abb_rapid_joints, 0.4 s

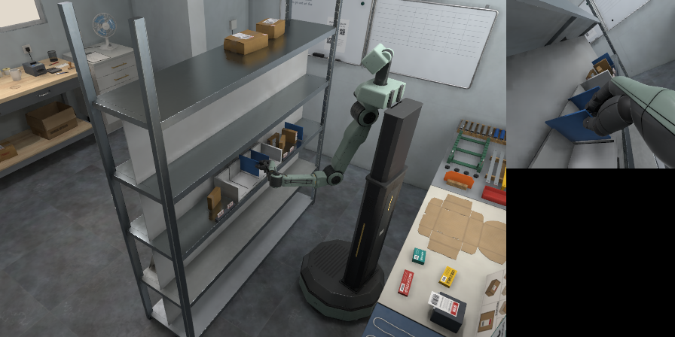R joints -56 12 86 -74 -91 160, 571 286 115, 93 10 -34, 11 -99 0, 0, tips 19 47 148, 30 65 150, 8 66 150, -13 52 68. Torso joints 697. Base. Camera -730 1636 1440, 57 -57 -58, -70 -71 1
MoveAbsJ [-56.2,11.6,86.1,-74.0,-91.0,160.2], vmax, fine, tool0;
g_MoveTo 0.0;
Set_thumb [19.1,47.0,148.5];
Set_index [30.2,65.1,150.2];
Set_middle [8.1,66.3,149.7];
Set_ring [-13.4,51.5,67.6];
Set_torso [697.4];
Set_base [0.0,0.0,0.0];

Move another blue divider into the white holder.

MoveAbsJ [-56.1,11.7,83.2,-73.9,-90.0,162.8], vmax, fine, tool0;
Set_thumb [21.2,64.8,142.1];
Set_index [28.4,55.9,146.8];
Set_middle [7.2,58.6,146.0];
Set_ring [-13.4,51.6,67.6];
